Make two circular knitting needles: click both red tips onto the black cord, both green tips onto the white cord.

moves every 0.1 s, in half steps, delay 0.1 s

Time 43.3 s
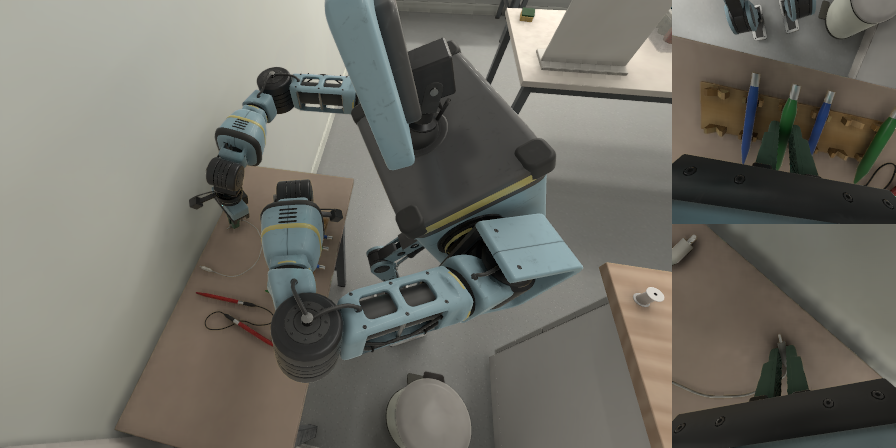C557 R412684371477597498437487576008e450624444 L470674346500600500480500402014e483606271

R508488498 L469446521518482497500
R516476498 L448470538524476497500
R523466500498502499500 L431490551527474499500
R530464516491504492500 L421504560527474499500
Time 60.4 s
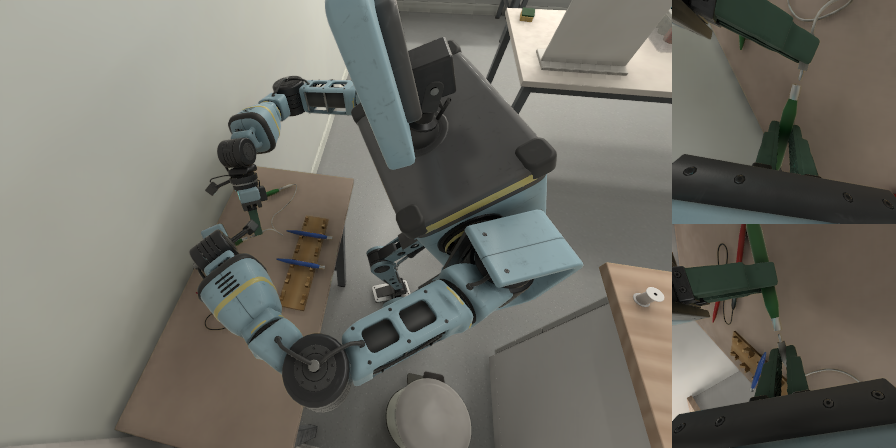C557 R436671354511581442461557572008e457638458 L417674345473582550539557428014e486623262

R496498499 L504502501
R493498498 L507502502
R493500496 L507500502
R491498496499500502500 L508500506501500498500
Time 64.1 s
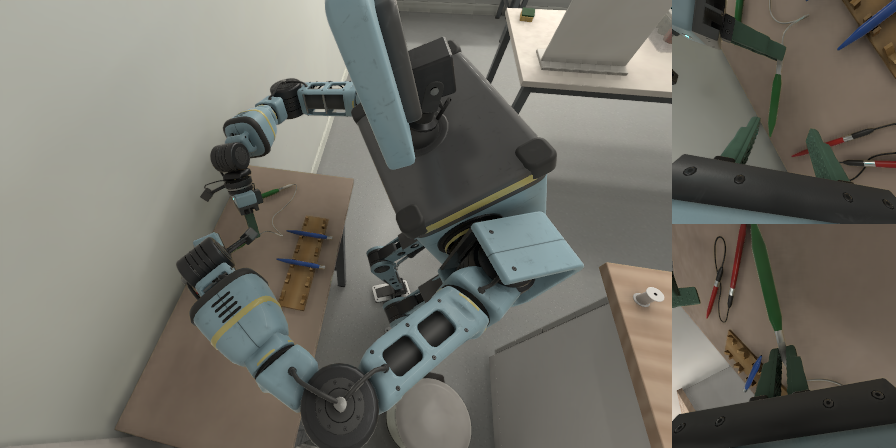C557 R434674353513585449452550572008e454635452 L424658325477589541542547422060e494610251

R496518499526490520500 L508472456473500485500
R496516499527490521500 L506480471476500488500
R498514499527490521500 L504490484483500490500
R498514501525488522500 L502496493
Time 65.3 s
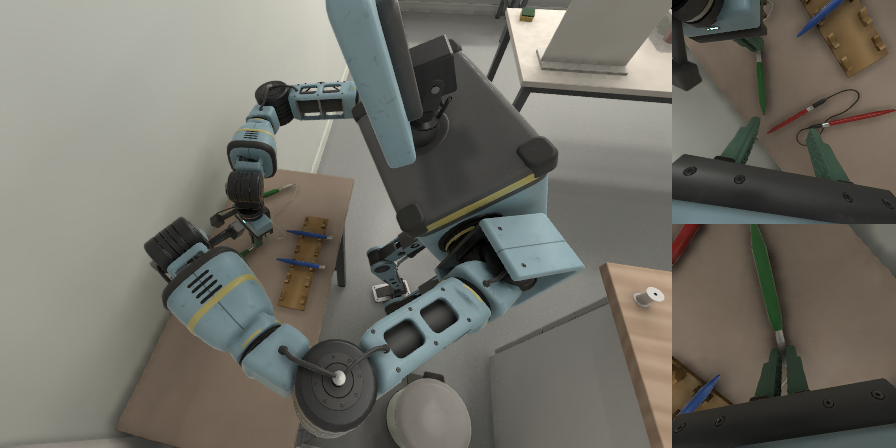C557 R433683353487598488432500573009e449629436 L425652316488597522546525415060e492604256

hold
hold
hold
hold
R500494500
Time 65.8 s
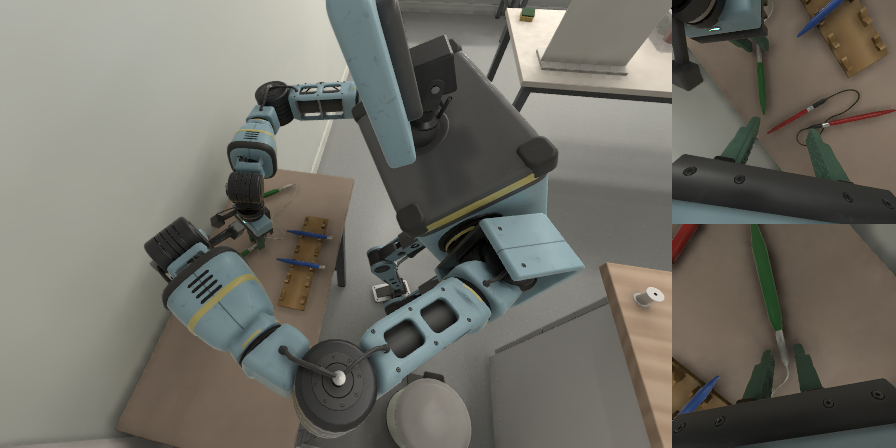C557 R433683353487598488432500573026e449629436 L425652316488597522546525415060e492604256

R500488500
R500476500
R501466502
R502454506501500498500
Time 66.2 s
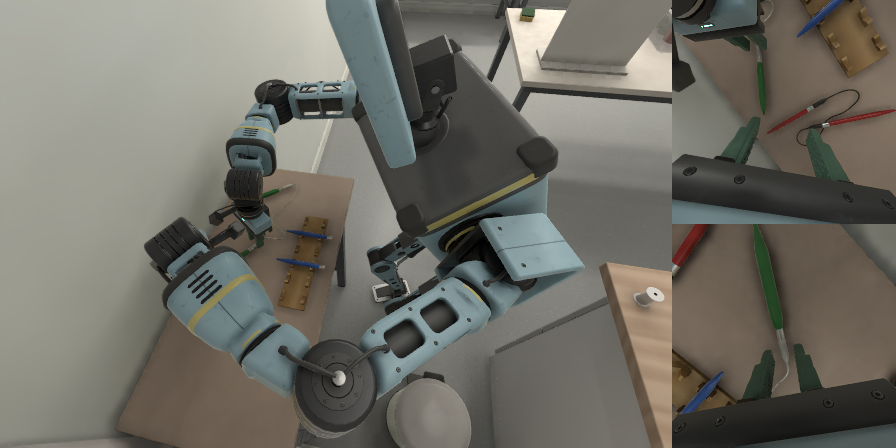C557 R433679353487598488432500573026e449628436 L425652316488597522546525415060e492604256

R502448514505500495534
R502442529508500491500
R505438540510500491500
R507440546511500488500
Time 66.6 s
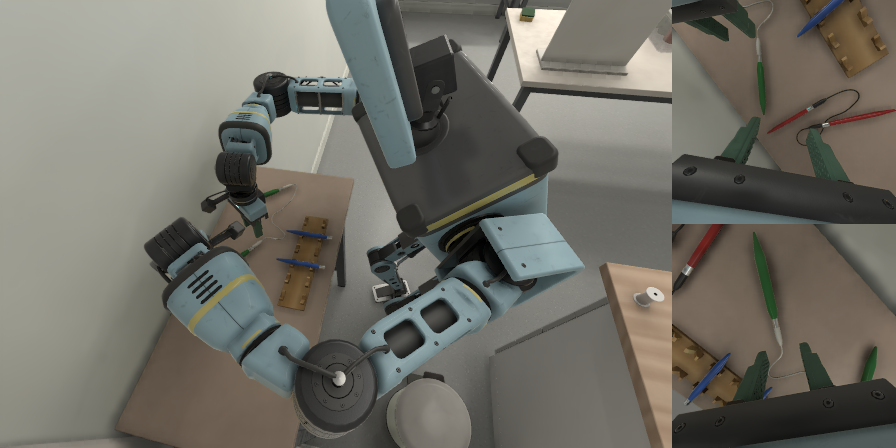C557 R433666359492599493432500573055e449621439 L425652316488597522546525415060e492604256

R508450543511500488500e504468520
R504464534510500491500e504472513 Le501496502
R504476522508500491500
R501486510
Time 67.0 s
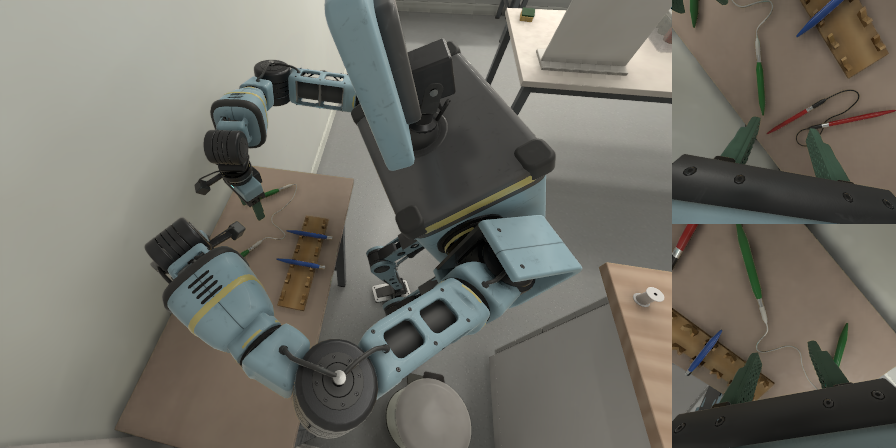C557 R435657366499600499431500573060e449615441 L425652316488597522546525415060e492603256

hold
hold
hold
hold
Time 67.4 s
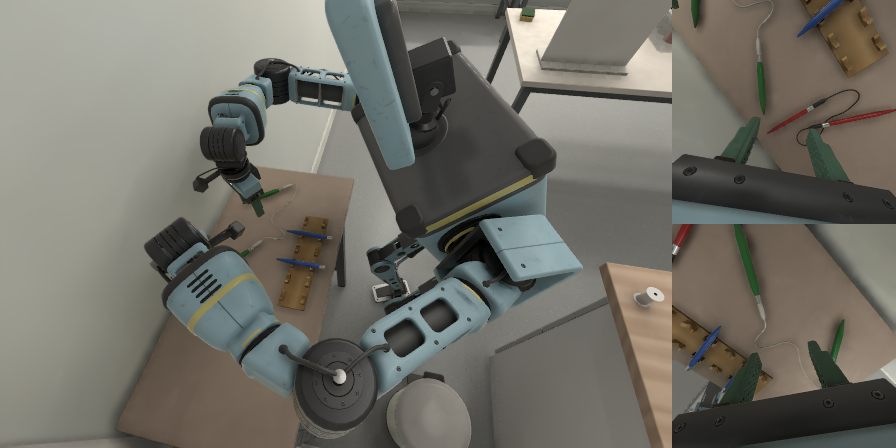C557 R435657367500600500432500573060e449615441 L425652316488597522546525415060e492603256

hold
hold
hold
hold
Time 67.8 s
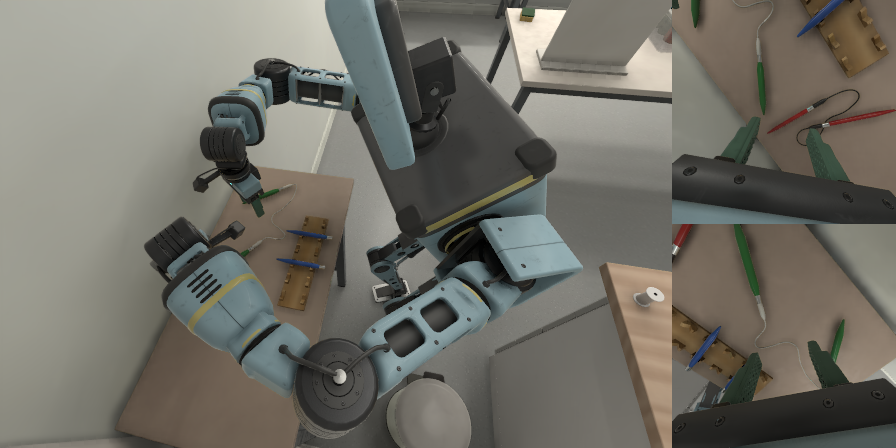C557 R435657367500600500432500573060e449615441 L425652316488597522546525415060e492603256

hold
hold
hold
hold
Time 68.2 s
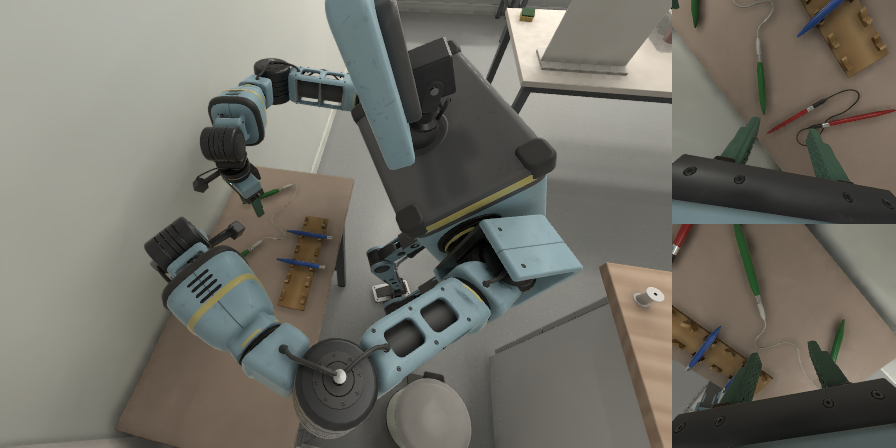C557 R435657367500600500432500573060e449615441 L425652316488597522546525415060e492603256

done
